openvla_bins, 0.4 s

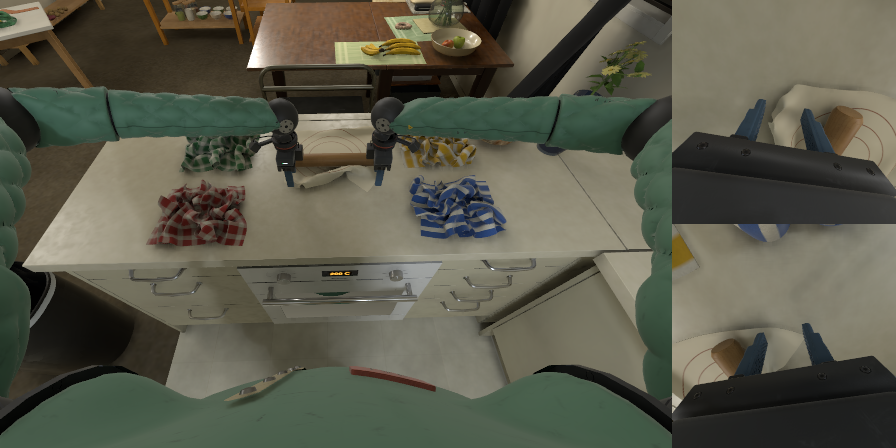R 133 -154 863, 0 57 82, -5 82 -57, 50. L -140 -151 863, -1 57 82, 0 -82 57, 50. Base. Head 0 55. Camera 1581, 0 -57 -82

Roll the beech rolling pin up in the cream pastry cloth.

117 123 127 128 154 165 116 128 125 128 128 129 127 116 128 128 128 128 128
